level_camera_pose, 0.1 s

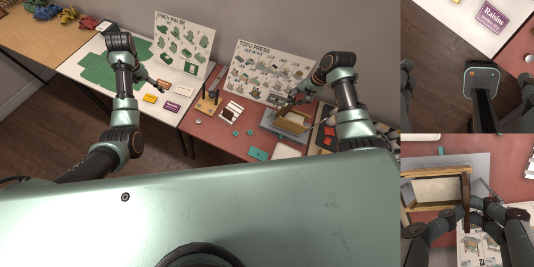R 449 608 424, -4 100 2, -89 -5 46, 1, tips 0 -10 144, 12 8 146, -12 8 146. L -253 567 451, 0 100 0, 99 0 11, 126, tips 0 75 145, 12 -74 147, -12 -74 147. Base. Camera 832, 0 92 39, 100 0 0
R612652356496600502411495546001t500500500i500500500m500500500 L437642363500600500599500511126t500500500i500500500m500500500 B500500500

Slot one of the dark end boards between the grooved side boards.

R612652356496600502410496543000t500529482i500476487m500474485
